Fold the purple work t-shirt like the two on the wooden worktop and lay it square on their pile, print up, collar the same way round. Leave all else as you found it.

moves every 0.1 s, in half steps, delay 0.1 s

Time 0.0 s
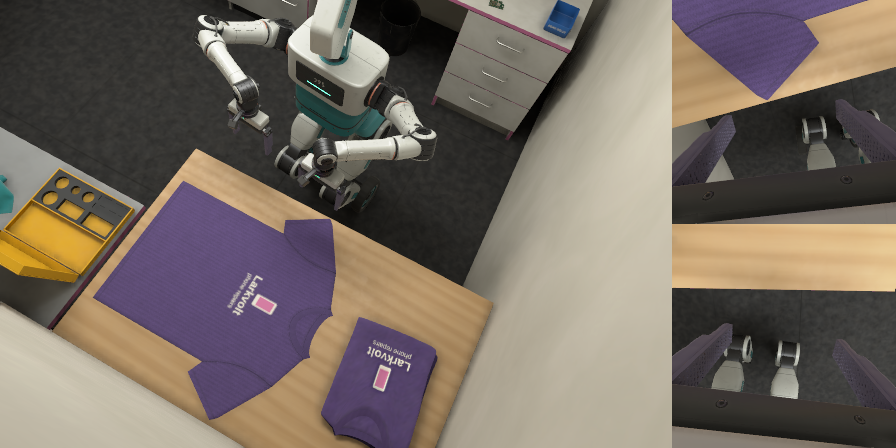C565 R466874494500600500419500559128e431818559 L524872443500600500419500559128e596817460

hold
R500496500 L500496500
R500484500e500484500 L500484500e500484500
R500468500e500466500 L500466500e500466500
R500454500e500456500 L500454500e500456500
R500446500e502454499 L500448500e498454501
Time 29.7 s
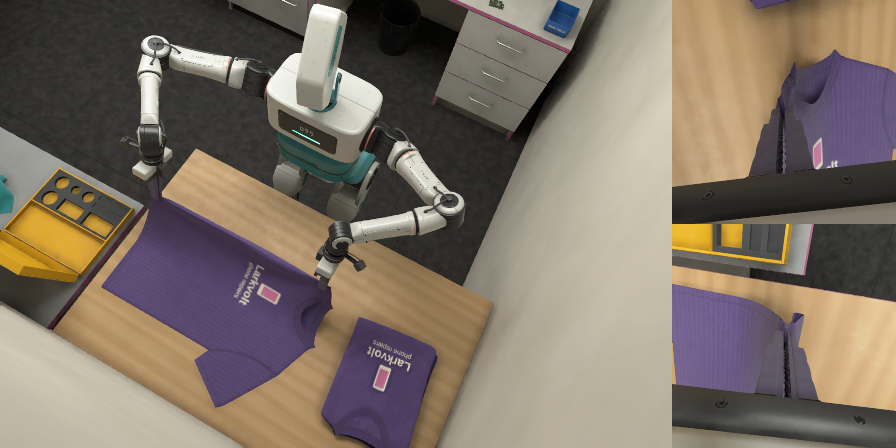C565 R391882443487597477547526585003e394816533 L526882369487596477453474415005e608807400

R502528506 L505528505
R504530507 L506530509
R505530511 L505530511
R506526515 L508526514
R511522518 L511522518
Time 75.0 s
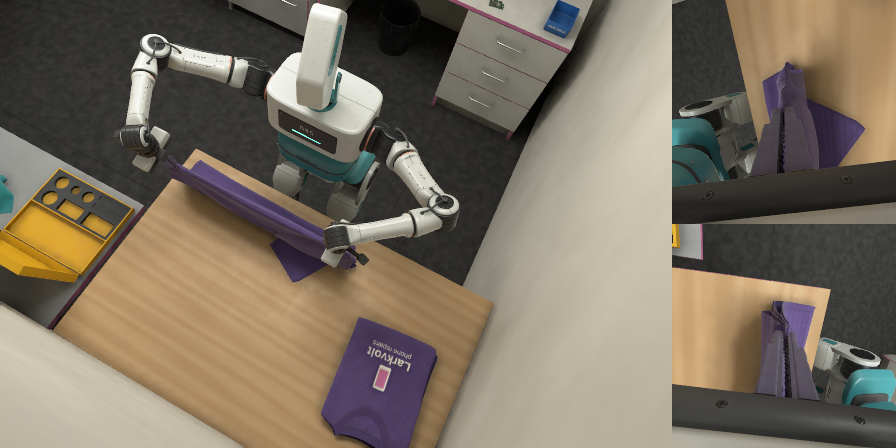C565 R403869466514595526546470584004e397804524 L540869394514596526454529416003e603806398

R492520486 L492520488
R492520488500500500500 L494520487
R492520488 L494518487
R492520488501500498500 L492518488
R492520488 L493520489501500498500
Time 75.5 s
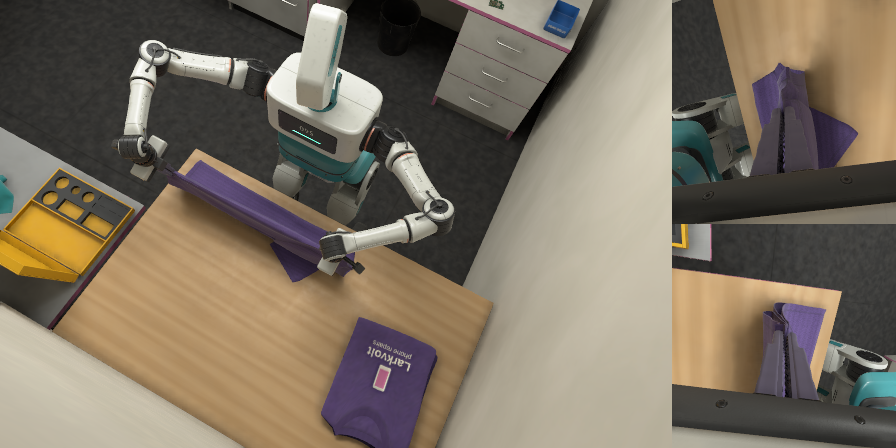C565 R401874462514595527546470583004e397806519 L538875390514595527454530416003e600808396

R493520489 L495520489
R495520491 L495518489500500500500
R495518491 L495518491
R495518491 L495518491
R495518491 L495518491e491500498
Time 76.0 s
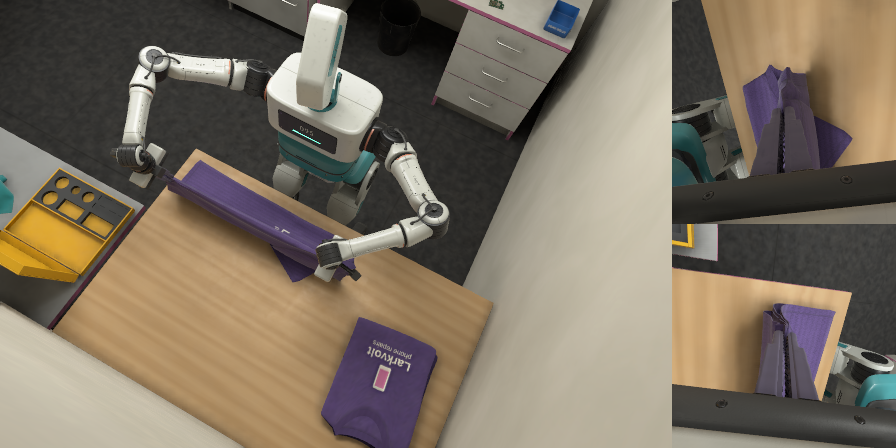C565 R399880459515595527546469583004e397808515 L536880387515595527455531416003e597810395

R496516493e503496489 L496516493
R494516493e502498491 L496514493
R496516493 L498516494
R497516495 L498514494
R497508497 L499508496
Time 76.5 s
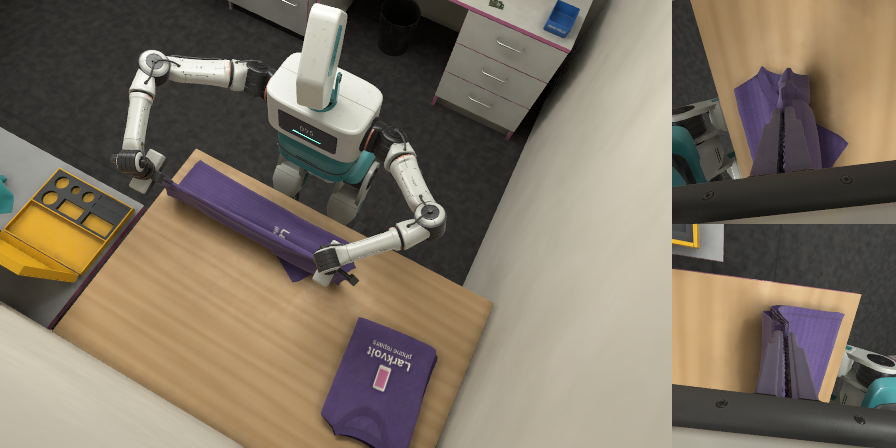C565 R398885457515595527546469583004e397808512 L535885385515595527455531416003e595811394

hold
L500500500
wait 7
R500506500 L500506500
R500512500 L499512498
R499514498 L499514498502500499500
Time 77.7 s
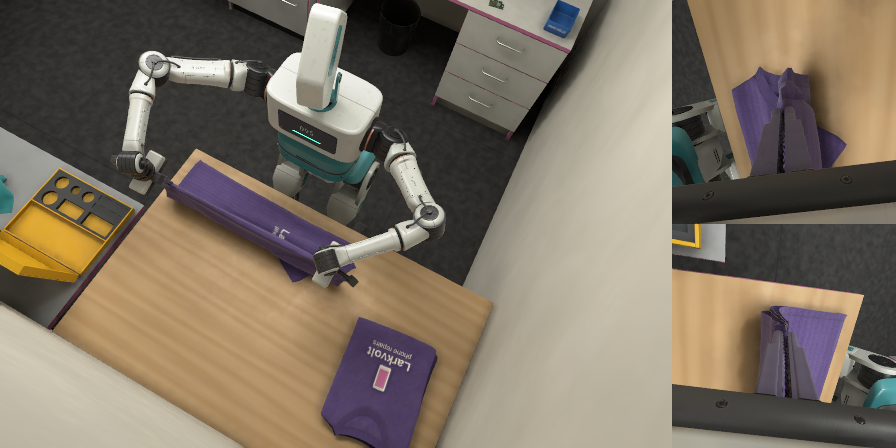C565 R398886456515595527546469583004e397809512 L535886385515595527454531416003e595812394

R497514497502500499500 L497514497
R497514495 L497512497502500499500
R498514494502498499500 L498512494
R498512494 L498512494501500498500
R496510493502500499500 L496512493
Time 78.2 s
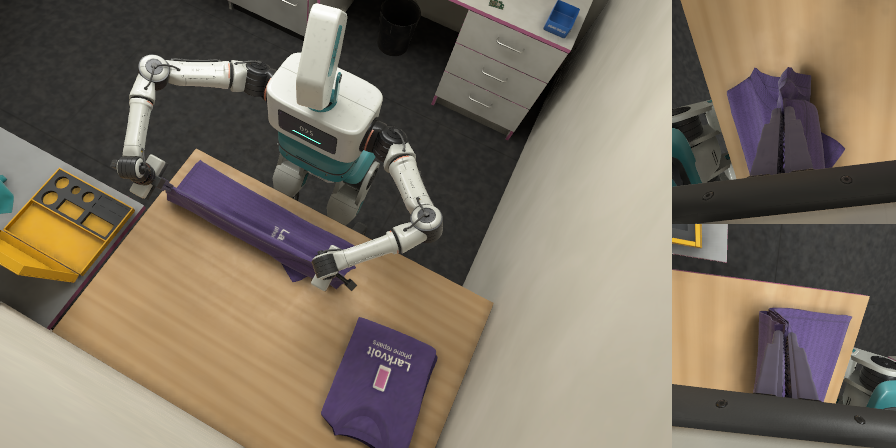C565 R397890455516595528545468583004e397811509 L535890384515595528455532417003e593814393

R494512491 L495512491502500499500
R493512489502500499500 L495512489504500499500
R494508487502500499500 L493510489
R492506488 L492506488
R492506488 L492504486
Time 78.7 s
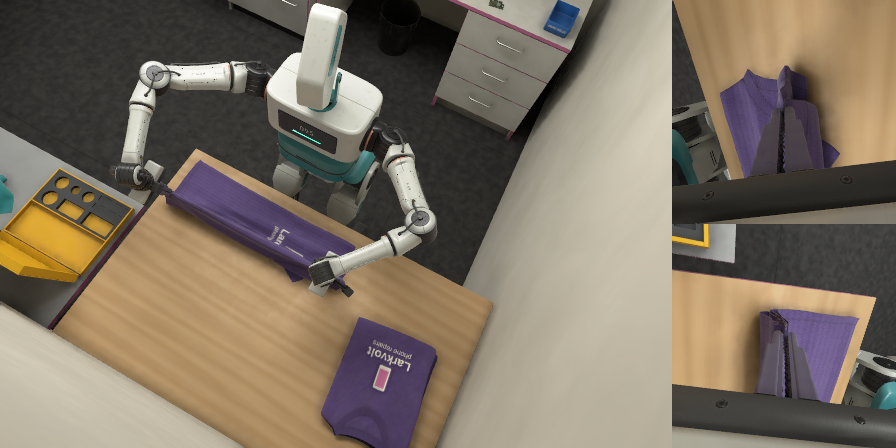C565 R396892453516594529545466583004e397812505 L533893382516594530455534418003e590816392

R491504484 L491504484
R491502484 L491504484
R491502484 L491502484
R491504484 L491502484
R490504484 L491504482
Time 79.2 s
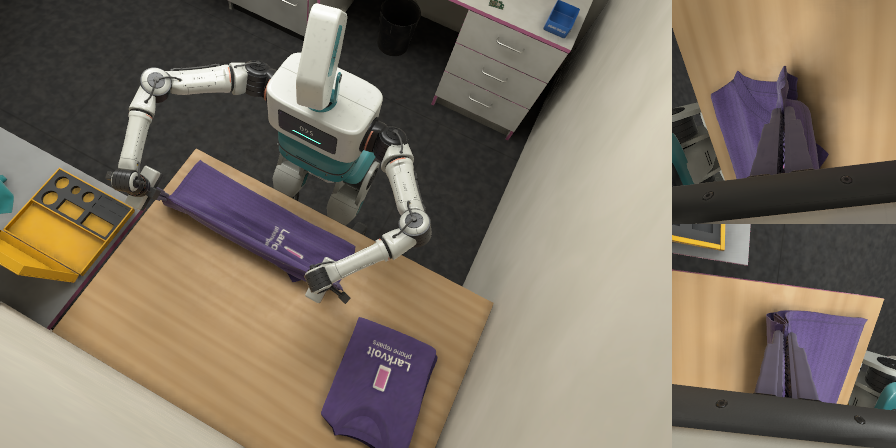C565 R393894448516594530545466583004e399814499 L531894377516594530455534418003e585817391

R490504484 L491504482
R491504484 L490502484
R491504482 L491504484
R491504484 L491506484
R491506484 L491506484
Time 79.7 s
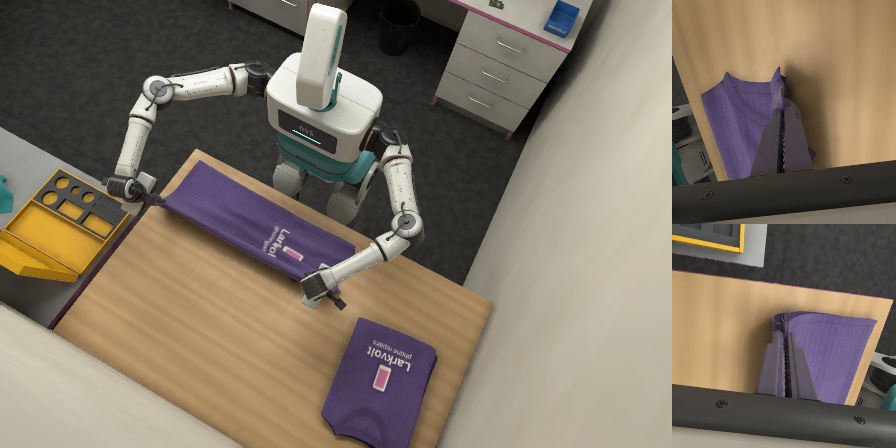C565 R391895443516594530545466583004e401816493 L528895372516594530455534418003e580818390

R490508484 L491506484
R490510486 L492510486
R492510486 L492512486
R492510486 L494512485
R492512488 L494512487
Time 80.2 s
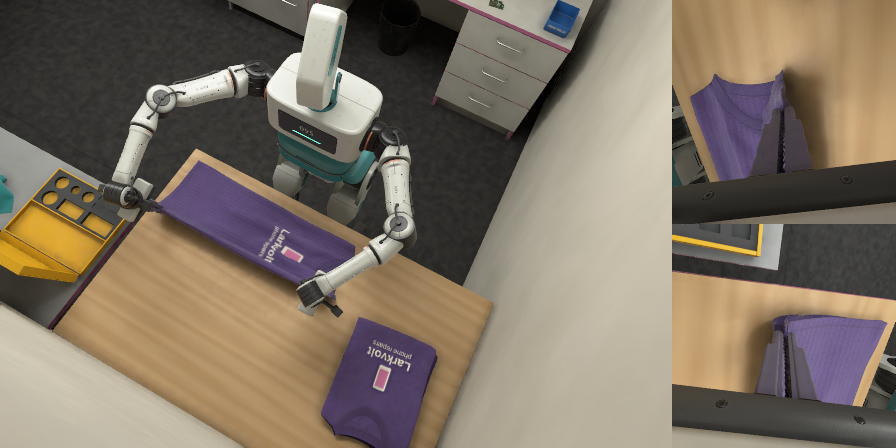C565 R389897439516594530545466583004e403819488 L526897368516594530455534418003e575820390

R493514489 L494514487
R495514489 L495514489
R495514489 L493514489498500501500
R493514489499500502500 L495514489
R494514491 L495514491498500501500
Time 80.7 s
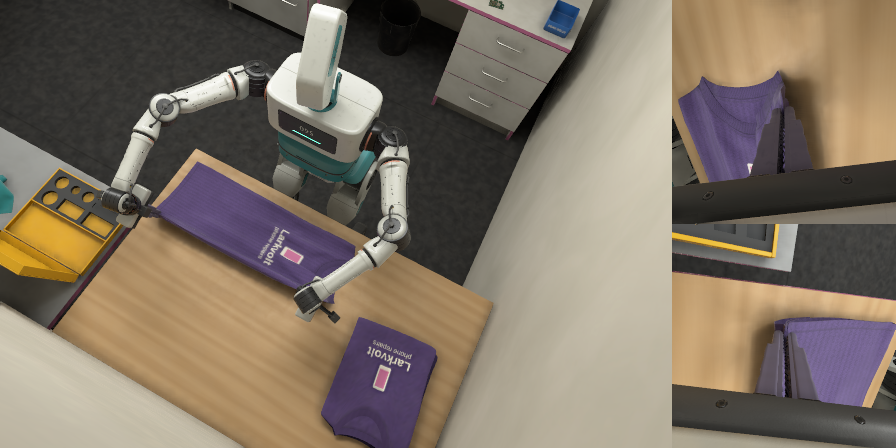C565 R387901436516594530545466583004e405822484 L524901365516594530455534417003e572823389

R494514493498500501500 L496514493
R496514493 L496514493498500501500
R496514493 L496514493
R498516492 L496514493
R496514493499500502500 L498514492
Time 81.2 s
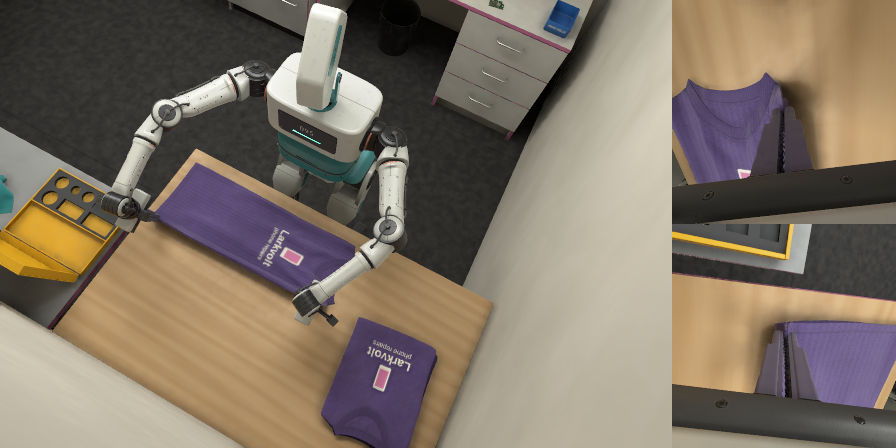C565 R386905434516595528545468583004e406825482 L523904363515595528455532417003e570825389

R497514495 L498514494498500501500
R497514497 L497514497
R497514495 L497514495
R497512495 L497512495
R497512497 L499512496
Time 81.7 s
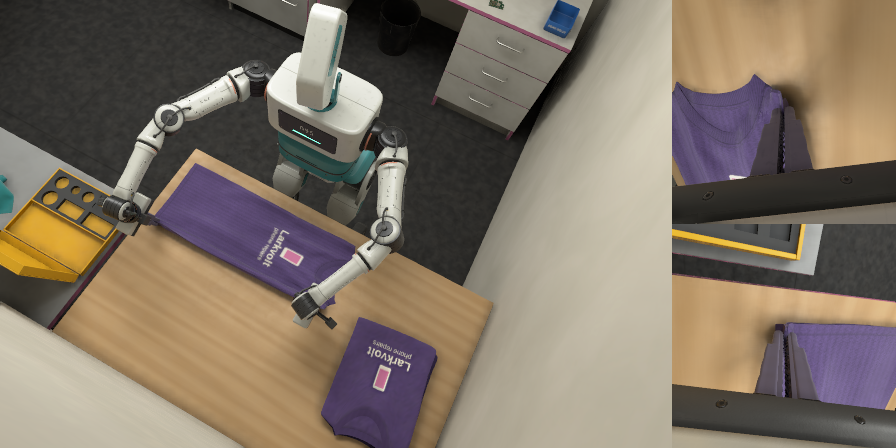C565 R385909432515595528546469583004e408828479 L522909361515595528455531417003e568828389

R497510497498500501500 L499512496
R499506498
R500502500
hold
hold
